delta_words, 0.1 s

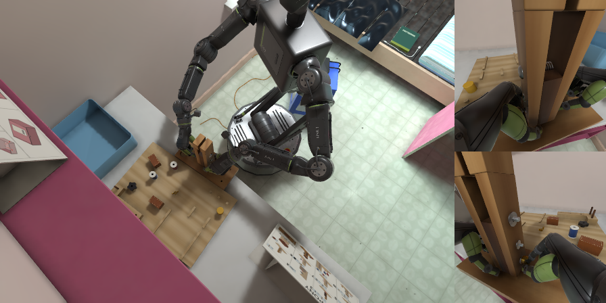R -129 1215 454, 52 74 -42, -50 -13 -85, 0, tips 18 37 125, 17 54 126, 6 44 65, -10 42 57, -22 42 52. L -72 1221 417, -47 82 33, 58 0 82, 35, tips 15 -12 124, 15 -80 125, 7 -43 74, -10 -40 66, -21 -39 59. Base. Camera 1261, 1 93 36, 100 -1 0

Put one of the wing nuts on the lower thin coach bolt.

R right 0 open 11t499487499i498514499m500500502r500500502l500499502 L right 0 close 6t500496500i500505500m500500500r500500499l500500500 B500500500
